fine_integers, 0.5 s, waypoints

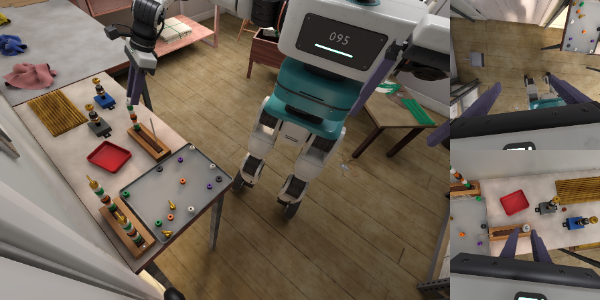R 431 -500 178, 33 -18 -93, -49 -87 0, 31. L 380 159 393, 0 0 -100, 0 -100 0, 128. Base. Camera 802 10 667, -56 -25 -79, -49 87 8
43135,-50036,17800,28945,-7586,5666,3068,38000,15901,39344,31415,18,-1,12800,0,0,0

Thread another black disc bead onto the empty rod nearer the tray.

42816,-31344,12450,29554,-5823,5791,3068,37983,15886,39347,31412,17,4,12800,-2,1,1
